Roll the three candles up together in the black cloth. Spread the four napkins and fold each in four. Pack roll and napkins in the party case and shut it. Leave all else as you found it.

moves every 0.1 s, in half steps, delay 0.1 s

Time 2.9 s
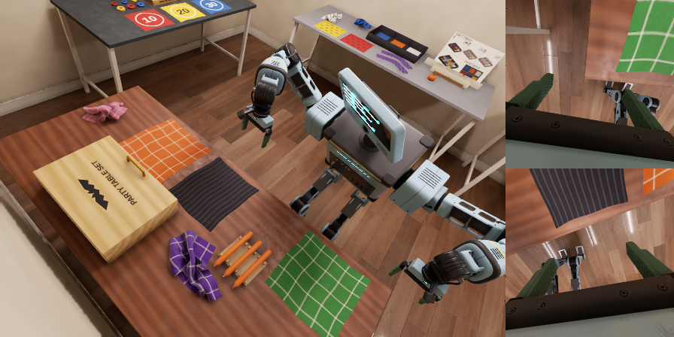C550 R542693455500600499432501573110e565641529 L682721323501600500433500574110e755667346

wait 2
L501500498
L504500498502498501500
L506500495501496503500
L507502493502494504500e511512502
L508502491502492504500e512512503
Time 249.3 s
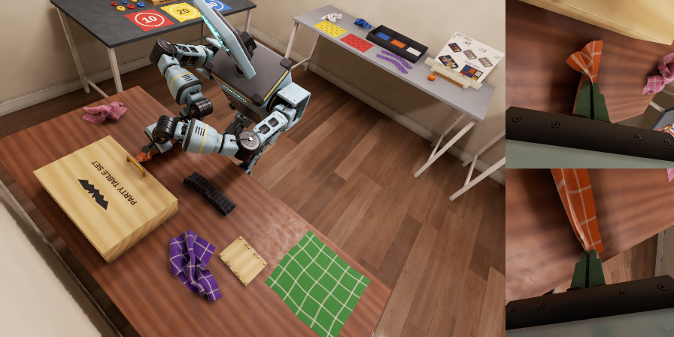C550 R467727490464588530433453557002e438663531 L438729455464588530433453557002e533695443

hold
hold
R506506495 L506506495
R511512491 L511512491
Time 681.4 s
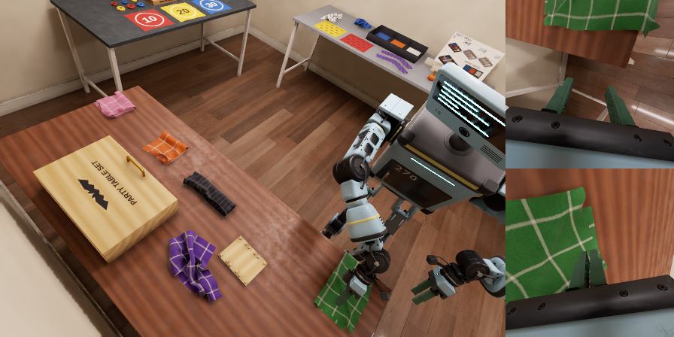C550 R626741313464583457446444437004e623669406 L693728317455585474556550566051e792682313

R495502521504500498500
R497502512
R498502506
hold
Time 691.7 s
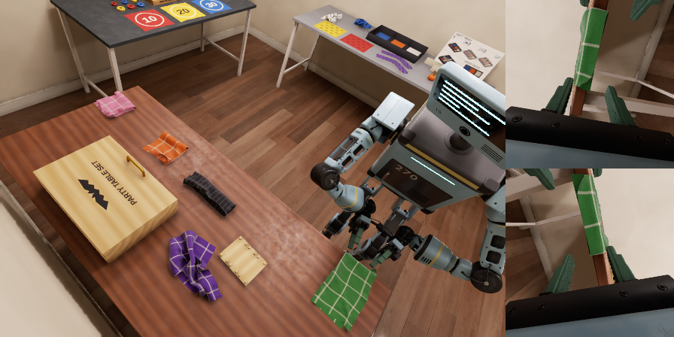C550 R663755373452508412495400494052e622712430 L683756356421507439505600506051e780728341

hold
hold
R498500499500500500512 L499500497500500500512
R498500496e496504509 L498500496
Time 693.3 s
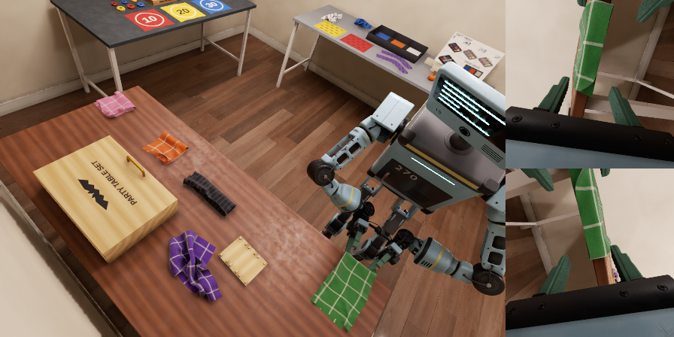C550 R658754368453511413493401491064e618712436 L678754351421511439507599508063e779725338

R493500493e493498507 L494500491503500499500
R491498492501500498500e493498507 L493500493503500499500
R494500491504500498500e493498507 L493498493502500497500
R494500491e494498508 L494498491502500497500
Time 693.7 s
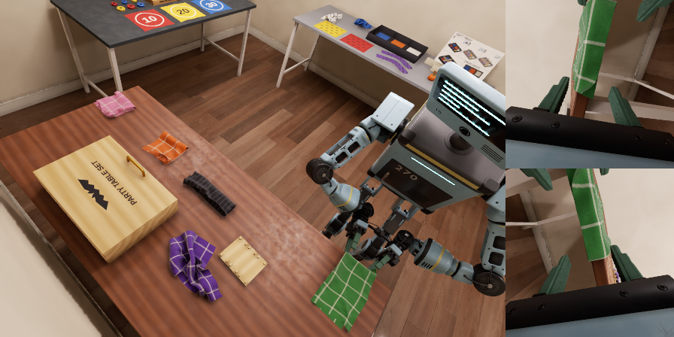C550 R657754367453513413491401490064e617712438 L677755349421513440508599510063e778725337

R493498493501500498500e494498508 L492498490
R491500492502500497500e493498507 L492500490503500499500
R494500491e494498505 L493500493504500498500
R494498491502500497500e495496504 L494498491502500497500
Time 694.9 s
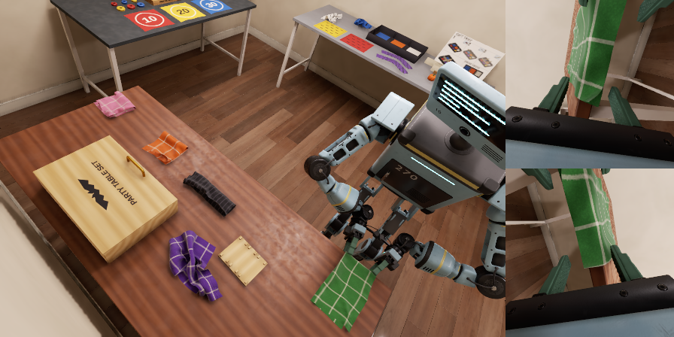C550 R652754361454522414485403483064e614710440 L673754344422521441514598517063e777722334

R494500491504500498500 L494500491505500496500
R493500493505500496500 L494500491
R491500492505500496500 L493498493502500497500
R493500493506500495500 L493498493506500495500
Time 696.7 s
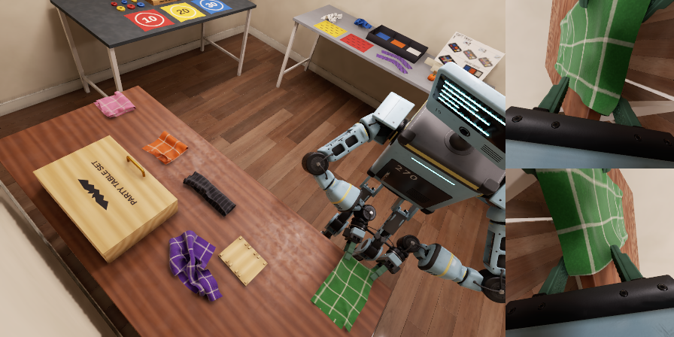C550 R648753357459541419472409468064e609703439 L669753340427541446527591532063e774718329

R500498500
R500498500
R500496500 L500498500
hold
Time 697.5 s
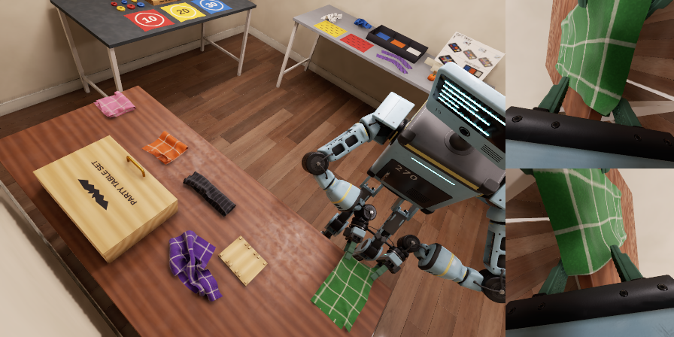C550 R648751357459541419472409468064e608702439 L669752340427541446527591532063e774718329

R500498500 L498498499
R500498500
L500498500
R500498500
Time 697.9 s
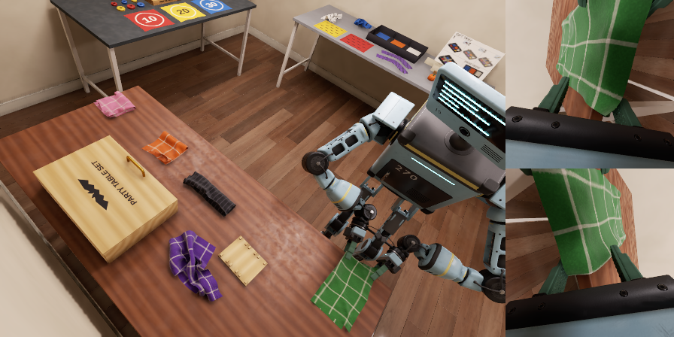C550 R648751357459541419472409468064e608702439 L669752339427541446527591532063e774717329

R502496501 L500498500
L500498500
R500498500 L500498500
L500498500
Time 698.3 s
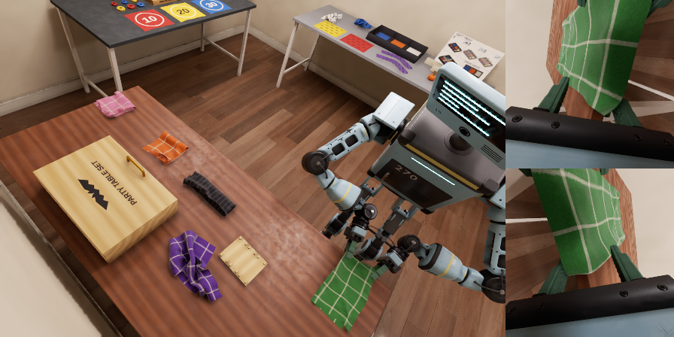C550 R648750357459541419472409468064e608702439 L669751340427541446527591532064e774717329

R500498500
R500500500 L500500500
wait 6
R502498501 L502498501
R504496505 L505498503501500498500
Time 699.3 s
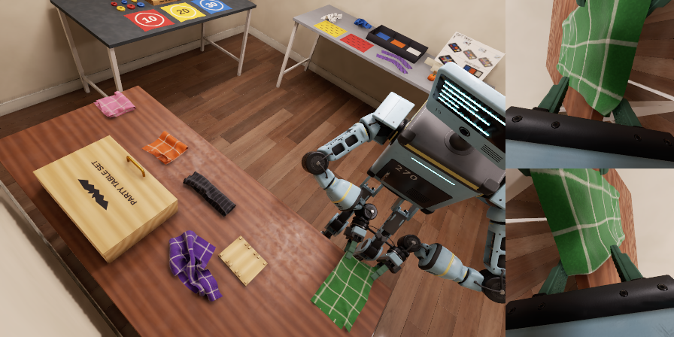C550 R648750357459541419472409468064e608702439 L669751340427541446527591532064e774717329

R505496506 L507496507
R507496507 L507496507
R507494507 L507496507
R505494506 L505496506
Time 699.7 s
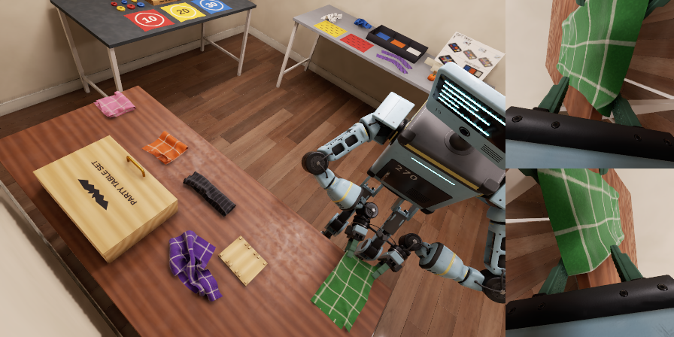C550 R650749358459541419472409468064e608702440 L670751341427542446528590532063e775717329

R505496506 L505496506
R507496507 L505496506
R507496507 L507496507
R505496506499500502500 L507496507
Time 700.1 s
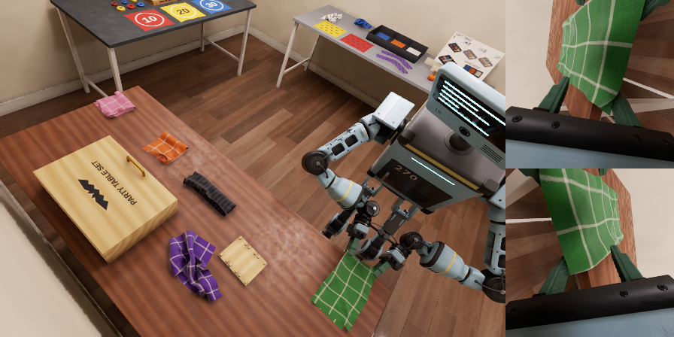C550 R651748360459541419472409468064e608703440 L672750342427542446528590532063e775718329

R504498505 L504498505
hold
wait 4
L500498500
R500498500 L500498500499500502500
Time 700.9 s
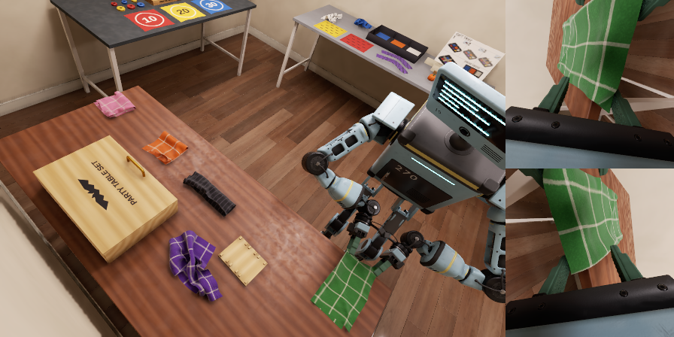C550 R652748360459541419473409468064e609703440 L672749343427542446528590532063e776718329

R500496500499500502500 L502496501
R502494501495500504500 L503496502495500504500
R503494502494500505500 L502494504494500505500
R502492504493500507500 L502492504493500507500
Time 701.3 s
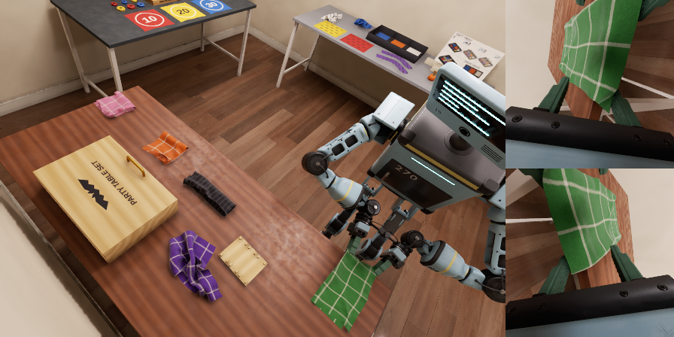C550 R652747361458539418474408470064e609703440 L672748343426539445526592531063e776718330

R502490504491500506500 L502490504492500509500
R503492502490500508500 L503490502490500508500
R503494502490500508500 L503492502490500508500
R503494502490500508500e504502493 L502492504490500508500
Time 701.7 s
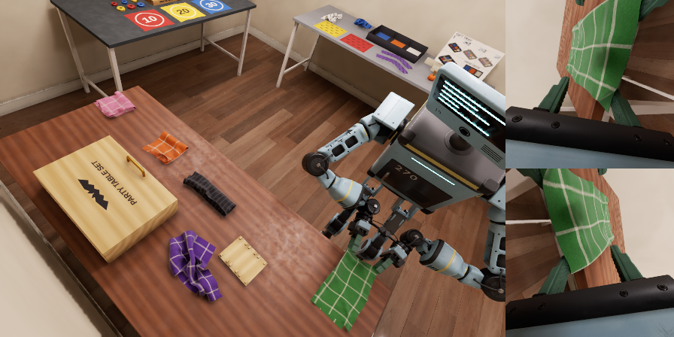C550 R652745361456531416479405476064e610705440 L673747344424532443521595525063e777719331

R501492503490500508500 L502494504490500508500
R502492501492500509500 L502494501492500509500
R503494502492500509500 L502494501490500510500
R503494502489500509500 L501494503489500509500
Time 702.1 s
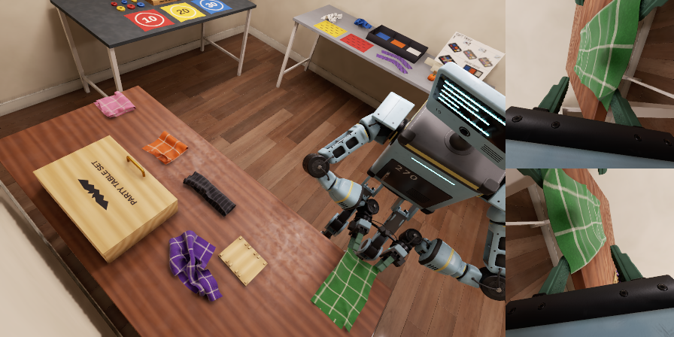C550 R653744362454523414485403482064e611705439 L673745345423523441515597518063e778720332

R501496503490500508500 L502494504490500508500e496502502
R501496503493500507500 L502496501493500507500
R502496501494500505500e504512508 L500496500494500505500
R503496499495500504500e505518513 L502498501495500504500
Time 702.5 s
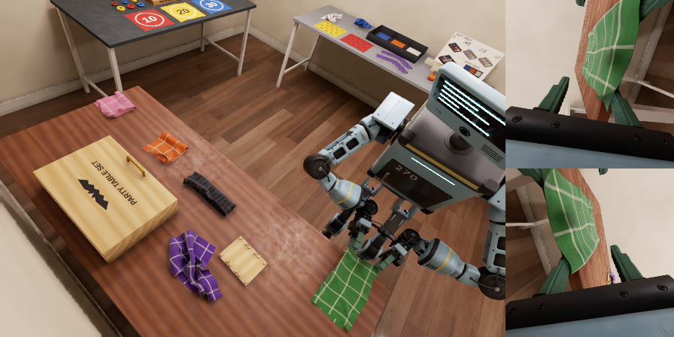C550 R653743362453514413491401489064e612707439 L674744345421514440509599511063e778721333

R500498500496500502500e503514514 L502498501
hold
R500500500
L500500500
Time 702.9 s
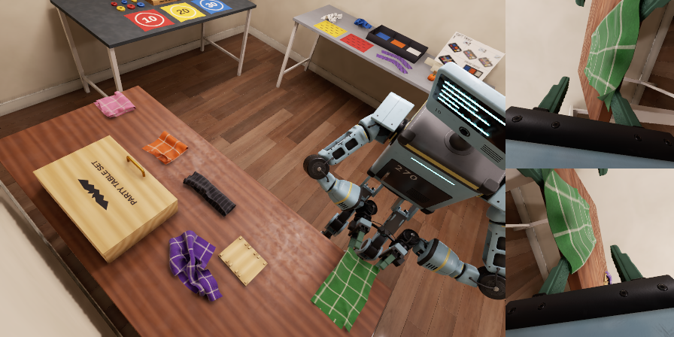C550 R653742362453511412493401492064e613710441 L674743345421511439507599509063e778721333

hold
R500500500500500500497 L500500500499500502497
R500502500500500500497 L500502500499500502497
R500504500500500500497 L500504500500500500497
L500504500500500500497
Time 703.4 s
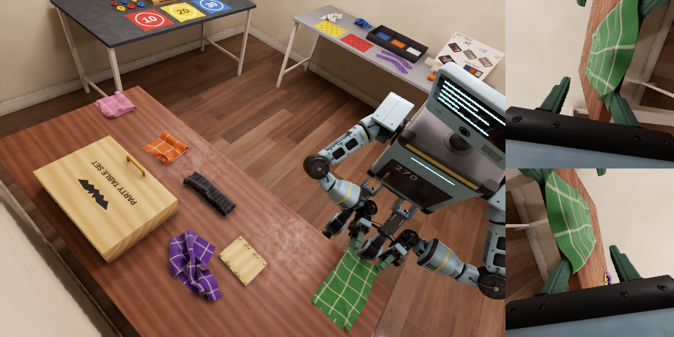C550 R653742362453511412493401492058e613710441 L674744345421510439506599508059e778722333

R500504500500500500497 L500504500500500500497
R500504500 L499504502500500500497
R502504501500500500497 L499504502500500500497
R502504501 L500504500500500500497
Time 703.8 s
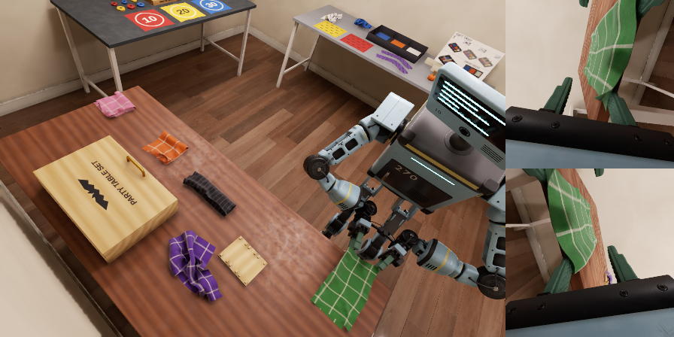C550 R653743362453511412493401492056e613710441 L674744345421510439507599508054e778722333

R499504502500500500497 L502504501500500500497
R499504502 L502504501500500500497
R500504500500500500497 L500504500500500500497
R500504500 L498504499500500500497
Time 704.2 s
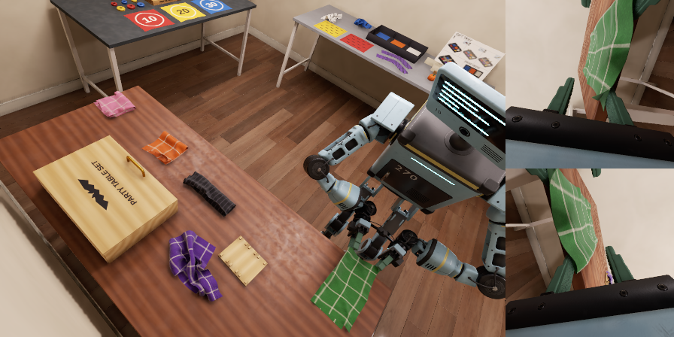C550 R653744363453511412493401492046e613711441 L674745345421510439507599508047e778722334

R500504500500500500497 L500504500500500500497
R502504501 L500504500500500500497
R502504501500500500497 L500506500501500498497
R500504500 L500504500500500500497
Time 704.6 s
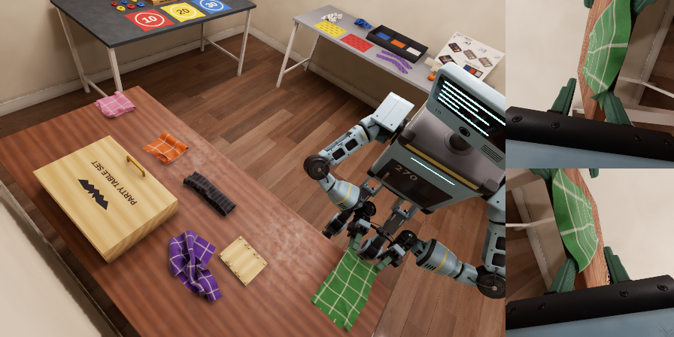C550 R653745363453511412493401492044e614711441 L674746345421510439507599508042e778722334

R500504500500500500497 L500504500500500500497
R500504500 L500504500500500500497
R500504500500500500497 L500504500500500500497
R500504500 L499504502500500500497
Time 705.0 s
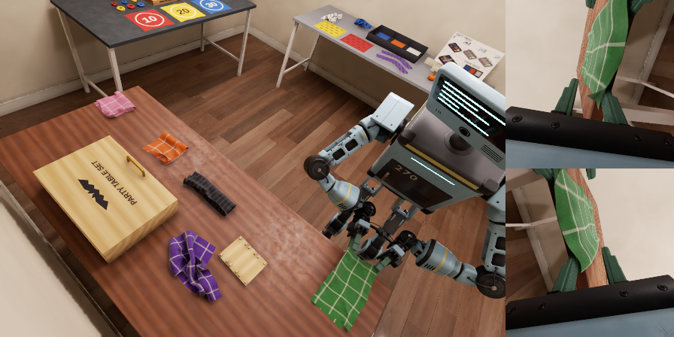C550 R653746363453510412493401492035e614711442 L674747345421510439507599508035e778723334

R502504501500500500497 L499504502500500500497
L500504500500500500497
R500504500500500500497 L501504498500500500497
R500504500 L503504499500500500497
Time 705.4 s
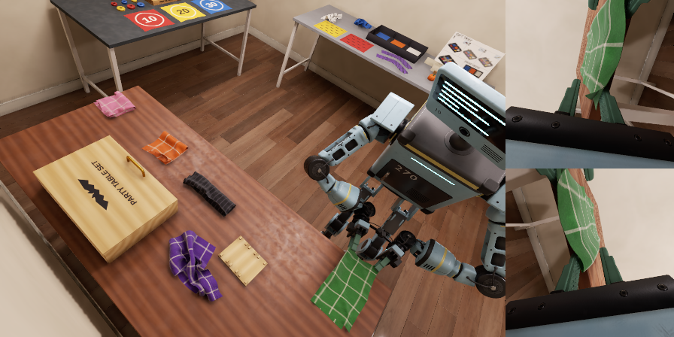C550 R654747363453510412493401492032e614712442 L674748346421510439507599508030e778723335

R500504500500500500497 L502504501500500500497
R500504500 L500504500500500500497
R500504500500500500497 L500504500500500500497
R500504500 L500504500500500500497
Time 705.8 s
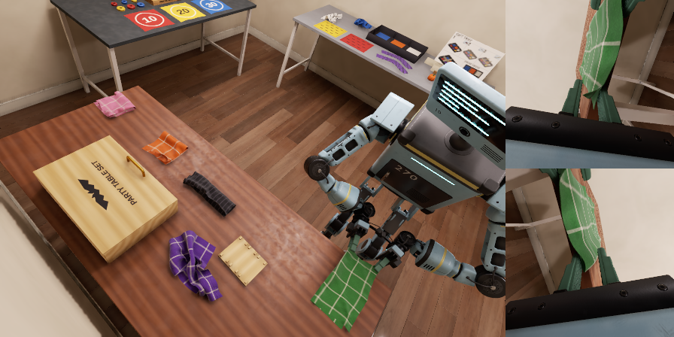C550 R653747363453510412493401492026e615712442 L674749346421510439507599508024e778723335

R500504500500500500497 L500504500500500500497
L500504500500500500497
R502500501500500500497 L500502500500500500497
L500500500500500500497
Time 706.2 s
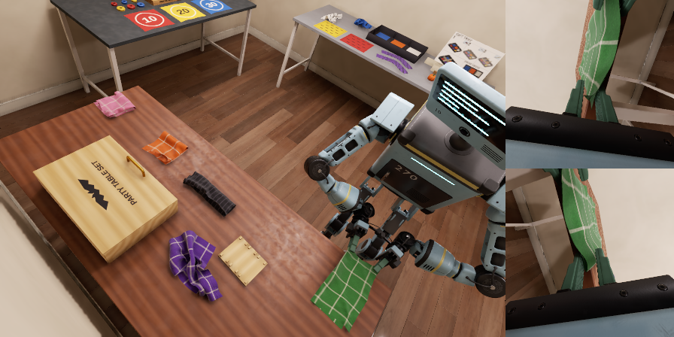C550 R653748363453510412493401492017e615713442 L674750346421510439507599508017e778723335

R500500500500500500497 L500500500500500500497
L500500500500500500497
R500500500500500500493 L500500500500500500493
R500500500500500500493 L500500500500500500494
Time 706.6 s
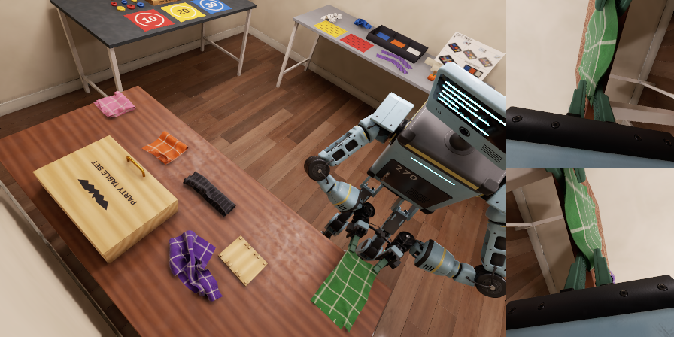C550 R654748363453510412493401492007e615713442 L674750346421510439507599508006e778723335

R500500500500500500495 L500500500500500500495
hold
hold
hold
R498498499503500499500 L500496500501500498500
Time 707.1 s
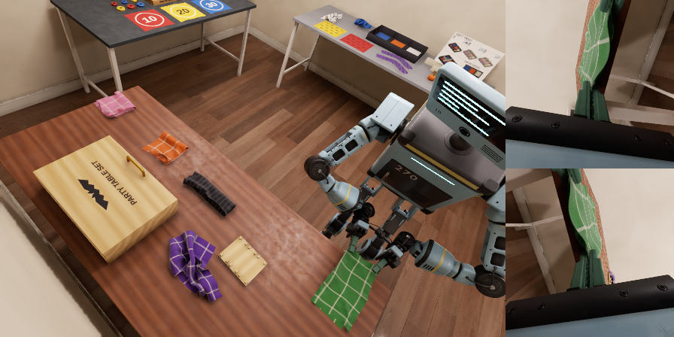C550 R654748363453510412493401492002e615713442 L674750346421510439507599508002e778723335

R498494499 L498492499502500497500
R497486498504500498500 L498486496505500496500
R496482495506500495500 L496482495506500495500
R493478493508500491500 L495476494507500493500e492486483
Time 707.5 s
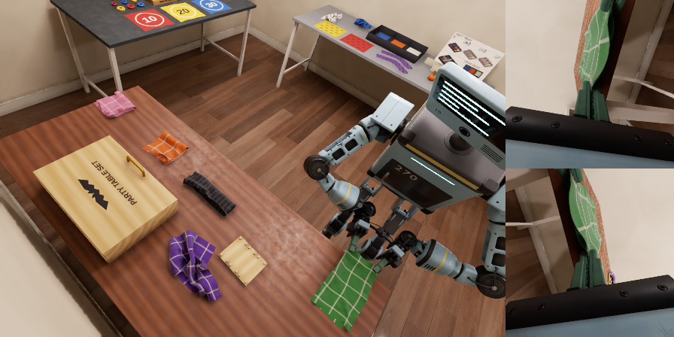C550 R653746363453513413491401489002e614712442 L674748345421514440509599511002e778723334

R491476492511500491500e482474495 L491472492511500491500e491482482
R491474489514500490500 L491474489512500489500e492482483
R491474489515500488500 L489474488513500487500e491482482
R489478488515500488500 L489476488515500488500e488482482
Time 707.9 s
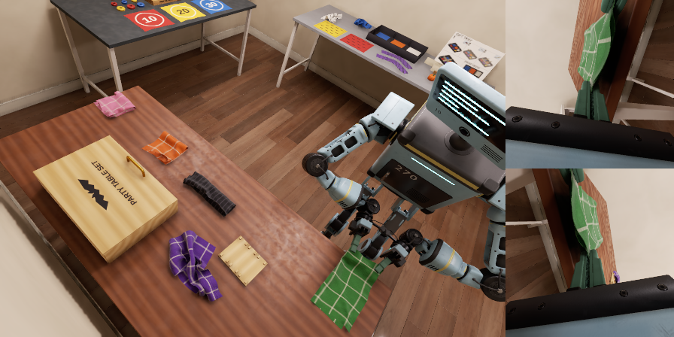C550 R651741360455525414484403481002e610706441 L672742343423525441516597519002e777719331

R487478487513500487500 L489476488515500488500e486480481
R488478485515500486500 L488478485515500488500
R488478485516502487500 L488478485516500487500
R487480484516502487500 L487480487516500487500
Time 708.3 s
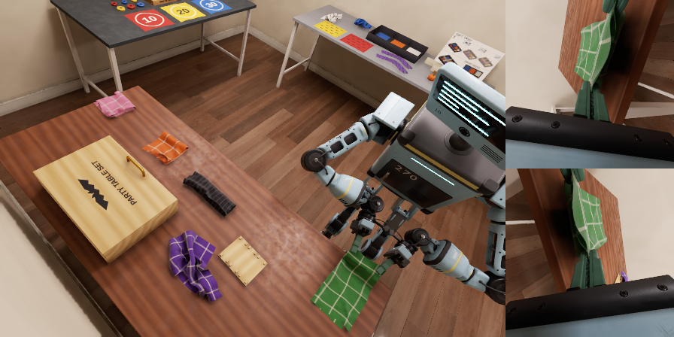C550 R649735357458540419474409469002e606699441 L669737340426540445526591531002e773714326

R485480483516500487500 L486480485515500486500
R484482484516500487500 L484482484515500486500
R484482484515500486500 L485482483517500485500
R482484483516500487500 L485484483517500485500
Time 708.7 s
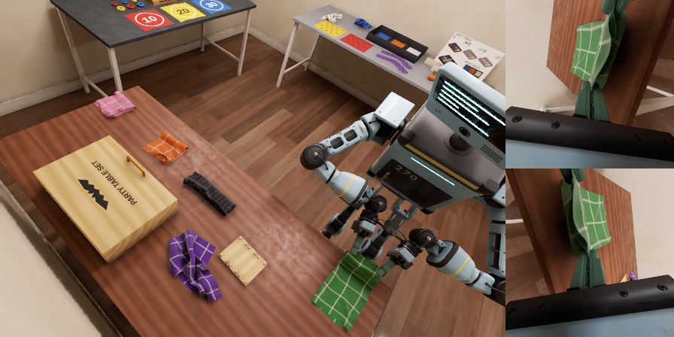C550 R646732354462552423466415459002e604695440 L666733337431552450534585540002e770710323

R484482482516500487500 L484482482516500487500
R484484482516500487500 L484482482516500487500
R485486483517502485500 L485484483516500487500
R484486482517502485500e492464490 L485488483517500485500
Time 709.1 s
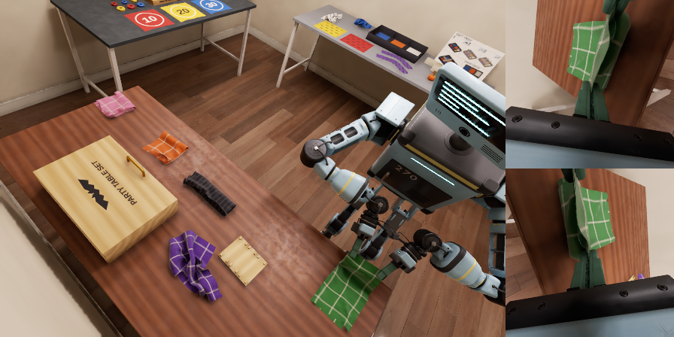C550 R642728350468564431458425450002e602689439 L663729333437564457543575550002e765705319

R484488482517500485500e494466491 L484488482517500485500
R482490480517500485500 L482490480517500485500
R482492480518500484500 L482492480518500484500
R480492479518500484500 L482492480518500484500
